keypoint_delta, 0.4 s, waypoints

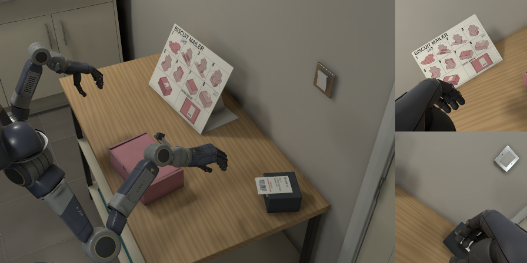R 52 1120 1132, 40 90 17, 82 -44 36, 22, tips 15 28 125, 21 65 126, 4 66 125, -12 66 122, -28 68 109. L -401 1070 1493, 24 97 -6, -83 18 -52, 50, tips 15 -14 124, 21 -80 125, 4 -79 126, -13 -80 121, -28 -82 109. Base. Camera 2092, 0 65 76, 100 0 0

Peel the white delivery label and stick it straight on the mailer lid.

R570510479541487495545469480t500500500i500500500r500501500l500500500 L500500500496501497504499502t500499500i500500500m500500500r500500500l500500500 B500500500
